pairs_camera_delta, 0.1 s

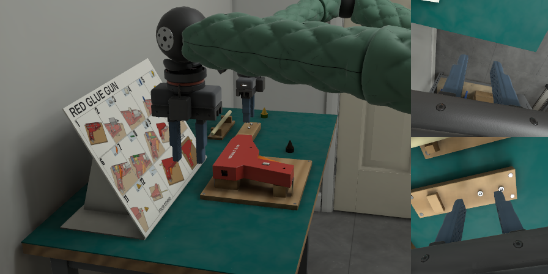R 124 -62 1650, 3 93 36, 29 -35 89, 40. L -29 30 991, 3 93 36, 96 7 -28, 32. Base. Camera 594, -3 -93 -36

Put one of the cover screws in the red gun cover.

R: position x=+0 y=+6 z=+2 grip=-20 | L: position x=+0 y=+0 z=+0 | base forward=+0 left=+0 turn_left=+0.0
